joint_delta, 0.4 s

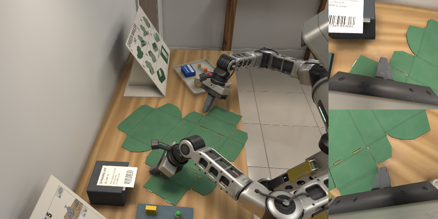R joints 68 53 -57 109 -100 80 6, 488 -179 875, 33 34 -88, 71 -71 -1, 0. L joints 86 33 -83 76 -115 61 34, 663 162 876, 62 -14 -77, -23 -97 0, 0. Torso joints 275. Base. Camera 523 795 1688, 11 -76 -64, -99 -12 -3

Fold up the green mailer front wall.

R498498508431558505331500 L483619520639587502377500 B500500500
